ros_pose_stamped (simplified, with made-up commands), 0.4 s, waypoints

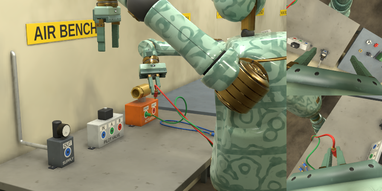R 431 -393 1080, -29 56 -78, 89 45 -1, 14. L 482 -4 1304, 0 0 -100, 0 100 0, 110. Base. Camera 7 1237 1434, 27 -94 -22, -96 -28 -1
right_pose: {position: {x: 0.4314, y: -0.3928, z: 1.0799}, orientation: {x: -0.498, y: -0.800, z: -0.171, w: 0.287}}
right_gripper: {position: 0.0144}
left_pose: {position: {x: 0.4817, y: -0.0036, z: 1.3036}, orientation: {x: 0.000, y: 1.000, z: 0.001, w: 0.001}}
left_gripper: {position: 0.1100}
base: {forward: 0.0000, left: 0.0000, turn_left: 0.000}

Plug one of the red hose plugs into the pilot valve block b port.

right_pose: {position: {x: 0.4507, y: -0.3828, z: 1.0219}, orientation: {x: -0.396, y: -0.901, z: -0.068, w: 0.162}}
right_gripper: {position: 0.0000}
left_pose: {position: {x: 0.4817, y: -0.0034, z: 1.3036}, orientation: {x: 0.000, y: 1.000, z: 0.001, w: 0.001}}
base: {forward: 0.0001, left: 0.0001, turn_left: 0.000}
